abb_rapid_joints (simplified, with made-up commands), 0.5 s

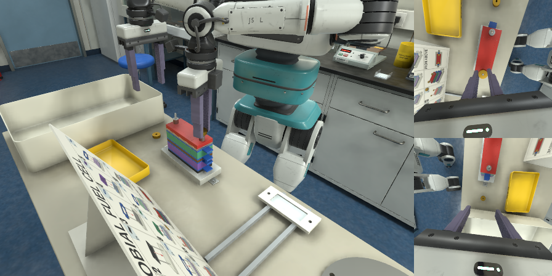R joints 114 56 -100 112 -74 94 -21, 411 -254 197, 0 0 -100, 97 -24 0, 75. L joints 104 7 -99 79 105 -85 167, 471 -19 145, 0 0 -100, -99 -11 0, 26. Torso joints 328. Base. Camera 930 305 499, -69 -46 -56, -56 83 1
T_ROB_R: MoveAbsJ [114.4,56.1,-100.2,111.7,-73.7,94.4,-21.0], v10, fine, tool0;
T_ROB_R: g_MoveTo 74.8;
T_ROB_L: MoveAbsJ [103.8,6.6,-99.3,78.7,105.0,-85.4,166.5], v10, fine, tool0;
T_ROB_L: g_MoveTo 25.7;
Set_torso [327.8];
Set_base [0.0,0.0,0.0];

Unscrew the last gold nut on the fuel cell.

T_ROB_R: MoveAbsJ [114.3,56.1,-100.3,111.7,-73.8,94.2,-21.0], v10, fine, tool0;
T_ROB_L: MoveAbsJ [102.9,6.7,-98.3,78.7,104.0,-86.0,142.8], v10, fine, tool0;
T_ROB_L: g_MoveTo 36.7;
Set_torso [328.9];
Set_base [-0.1,0.0,0.0];
